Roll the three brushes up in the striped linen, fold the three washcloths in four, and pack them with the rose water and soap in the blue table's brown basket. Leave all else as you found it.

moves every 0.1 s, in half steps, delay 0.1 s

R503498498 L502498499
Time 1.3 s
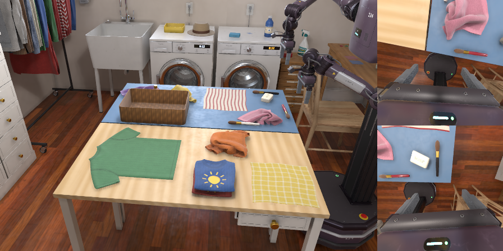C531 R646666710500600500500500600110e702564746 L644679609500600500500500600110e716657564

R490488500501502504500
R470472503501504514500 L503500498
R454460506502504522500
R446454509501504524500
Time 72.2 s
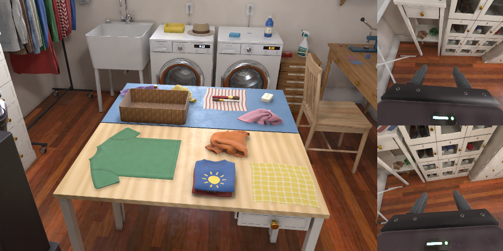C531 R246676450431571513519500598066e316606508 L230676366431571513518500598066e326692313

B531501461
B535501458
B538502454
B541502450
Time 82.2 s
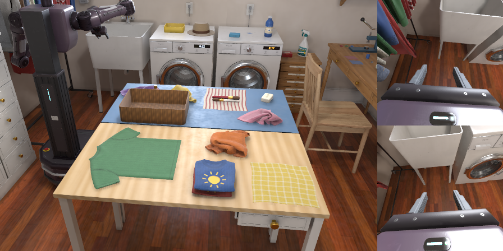C531 R332675875508571570599500489066e396606810 L248675884508571570599500489066e202692786

B522501474
B529500466
B534500459
B539500452
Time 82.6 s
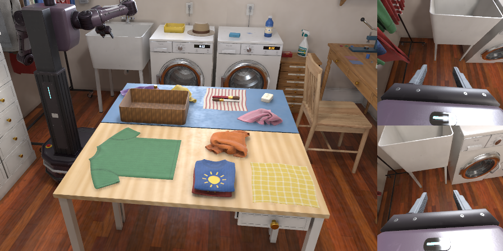C531 R343676880514571569598500481066e400606810 L260676897514571569598500481066e205692801

B544501447
B548500442
B551500438
B553500435
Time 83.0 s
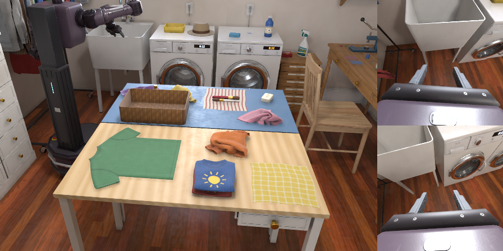C531 R365676887525571566593500464066e410606808 L286676917525571566593500464066e215692830

B554500434
B555499434
B554499434
B552499436
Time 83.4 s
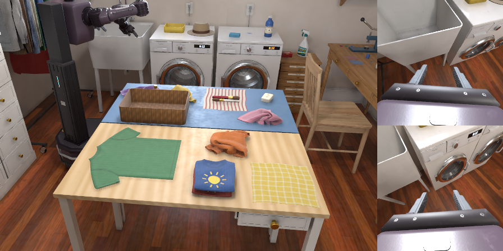C531 R390676890536571560586500448066e421606804 L317676934536571561586500448066e235692865

B550500439
B547500443
B543500448
B538500454
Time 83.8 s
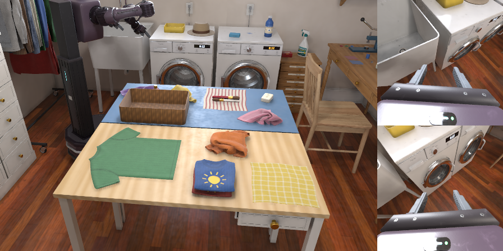C531 R419676888548571551573500432066e430606798 L357676946548571552573500432066e259692893

B532501461
B526501468
B519501476
B512500485
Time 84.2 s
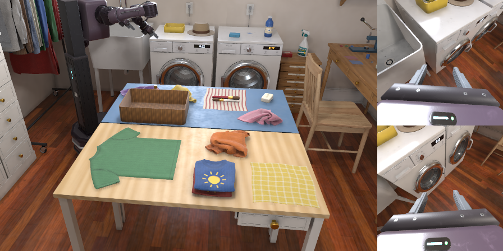C531 R433676885553571546566500424066e435606793 L378676949553571546566500425066e277692909

B506500493
hold
hold
hold
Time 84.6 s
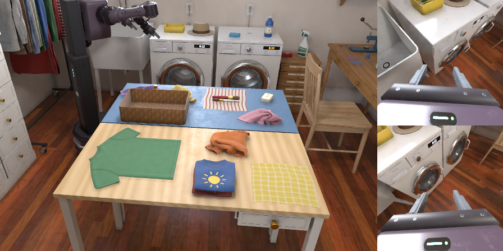C531 R437676883554571545563500423066e437606792 L383676949555571545563500423066e282692912

hold
hold
hold
hold
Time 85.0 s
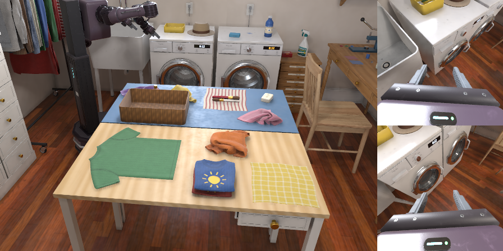C531 R437676883554571544563500423066e437606792 L383676949555571545563500423066e282692912

hold
B501500499
B503500493
B508501484
B513502475
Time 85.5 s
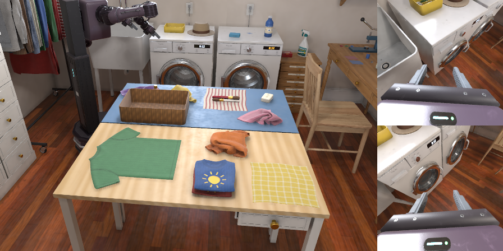C531 R437676883555571544563500422066e437606791 L384676949555571544563500422066e283692912

B518502466
B523502458
B527502450
B530502443
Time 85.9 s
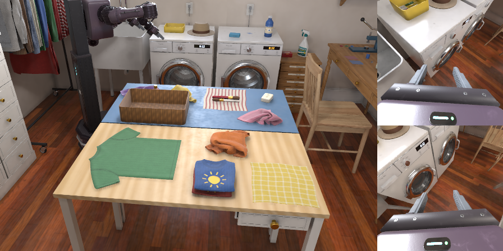C531 R448676874560571537553500415066e437606785 L403676946560571538553500415066e296692920

B533502436
B536502431
B538502427
B540501424
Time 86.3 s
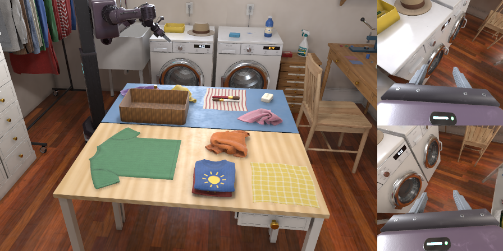C531 R464676857566571525535500406066e435606772 L434676936566571525535500406066e323692932

B541501421
B542502420
B542502419
B541502420
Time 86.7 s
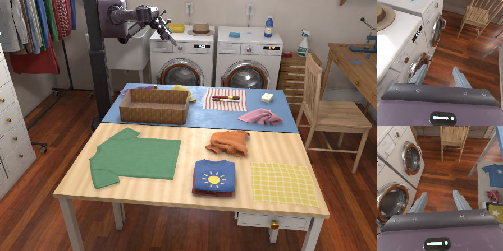C531 R477676835569571510515500401066e430606756 L465676919570571510515500401066e359692938

B540502422
B539502426
B537502430
B534502435
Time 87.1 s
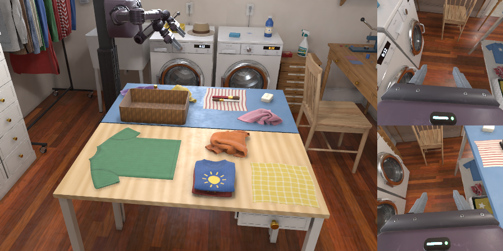C531 R486676805570571491488500401066e421606743 L496676889570571492488500401066e395692937

B531502440
B527502447
B523502455
B519501464
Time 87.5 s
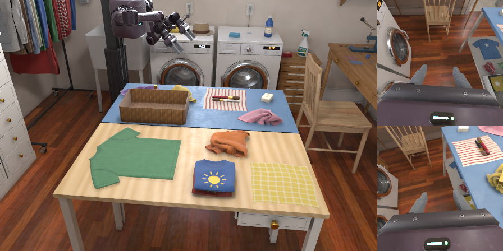C531 R487676786567571481472500404066e412606734 L511676867568571481472500404066e423692929

B515501472
B510501480
B505501489
B502501496
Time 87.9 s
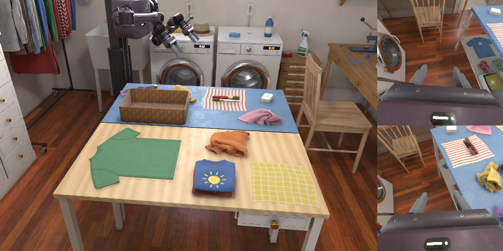C531 R487676774565571474463500407066e407606730 L518676853566571474463500407066e435692924

B502502494
B504504486
B507506477
B509508469
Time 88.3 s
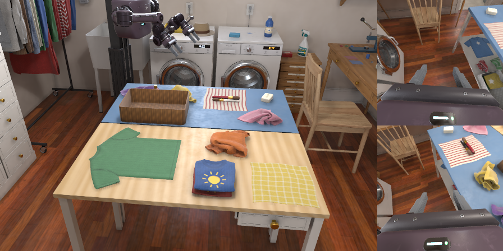C531 R485675772565571472460500408066e405606730 L519676850565571472460500408066e438692923

B512509462
B514511455
B516513449
B517514443
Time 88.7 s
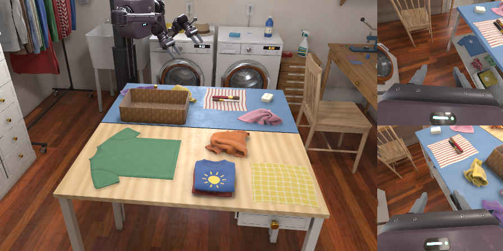C531 R481676764561571466451500413066e396606731 L523676838562571465451500413066e451692918

B519515438
B520516433
B522517428
B523518425
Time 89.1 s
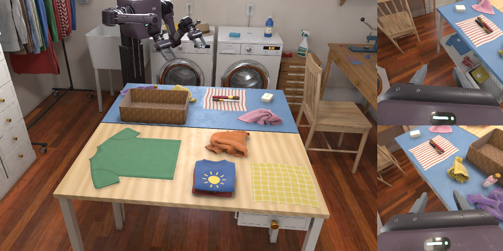C531 R471676749552571453433500425066e382606734 L527676812553571453434500425066e472692908

B524519423
B525519420
B526519418
B525520418
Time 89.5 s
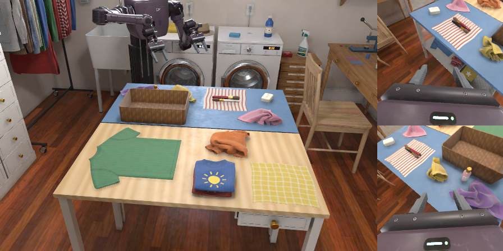C531 R455676736540571442417500444066e366606742 L525676784540571442418500443066e494692890

B525520418
B525519419
B525518421
B524518423
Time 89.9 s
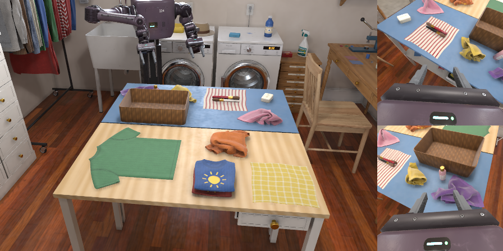C531 R436676726524571434406500466066e351606755 L516676755524571434406500466066e512692866

B523518426
B521517430
B520516435
B518515440
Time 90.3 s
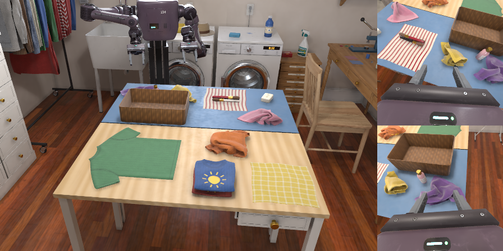C531 R417676722509571430401500487066e341606769 L502676732509571430401500487066e523692840

B517514445
B515512451
B513510458
B510508465
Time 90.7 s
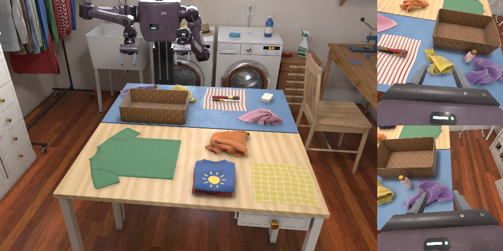C531 R404676721497571430400500504066e335606781 L488676718497571429400500504066e527692820

B508507472
B506505479
B504504487
hold
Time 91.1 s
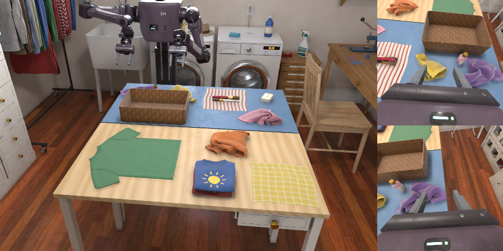C531 R397676722492571430401500512066e333606787 L481676712492571430401500512066e528692809

hold
hold
hold
hold
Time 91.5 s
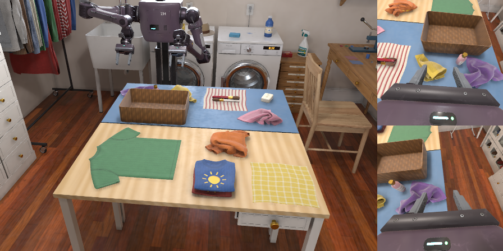C531 R397676722492571430401500512066e333606788 L481676712492571430401500512066e528692808

hold
hold
B501504500
B502512500
B503521500
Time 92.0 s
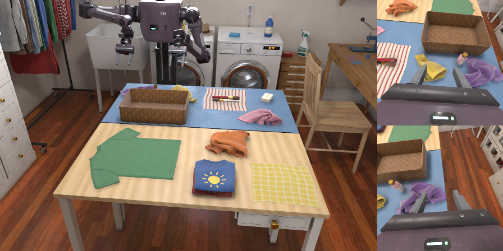C531 R397676722492571430401500512066e334606788 L481676711492571430401500512066e528692808

B503530501
B504537501
B506544501
B507550500
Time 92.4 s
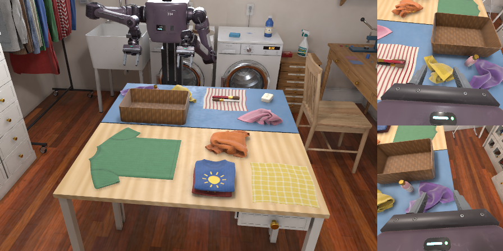C531 R411676718492571430401500512066e346606784 L496676708492571430401500512066e540692806

B507556501
B508560501
B508563501
B508566501
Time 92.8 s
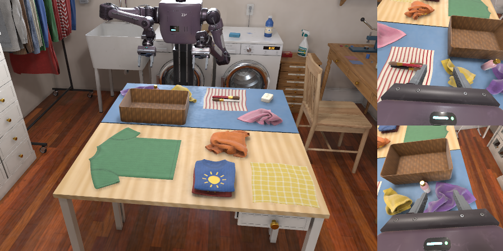C531 R436676712492571430401500512066e369606778 L520676702492571430401500511066e564692800

B508567501
B509568501
B509567501
B509565501
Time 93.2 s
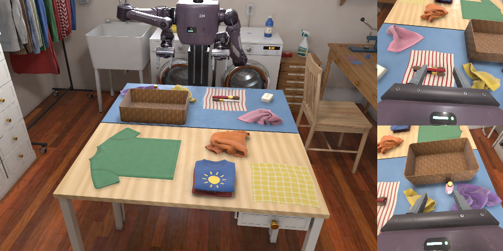C531 R466676704492571430401500511066e398606771 L550676695492571430401500511066e593692793

B508562501
B507558501
B507554500
B507548500
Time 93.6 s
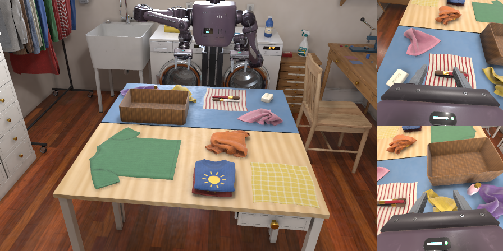C531 R493676697492571430401500511066e426606764 L577676688492571430401500511066e620692786

B505541501
B504533501
B503526500
B503518500
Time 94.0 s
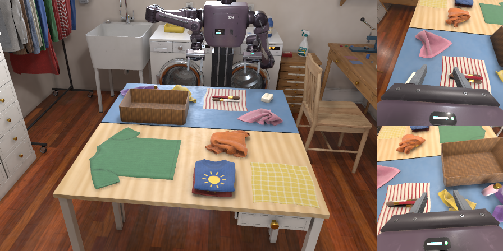C531 R510676693492571430401500511066e444606759 L594676684492571430401500511066e638692782

B501509500
hold
hold
hold
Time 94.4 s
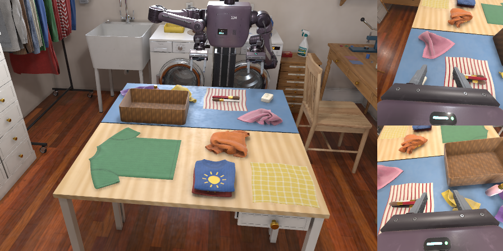C531 R513676692492571430401500511066e449606758 L598676683492571430401500511066e643692781

hold
hold
hold
L498498501
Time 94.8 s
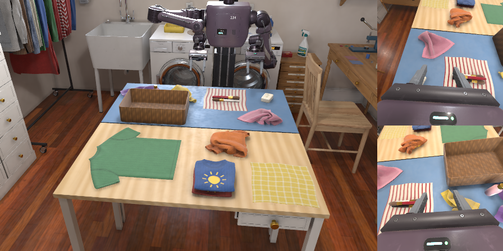C531 R513676693492571430401500511066e449606758 L597676683492571430401500511066e643692781

L488496497498502501500
L475494491496504501500
L463492485492506503500
L454492480492508503500
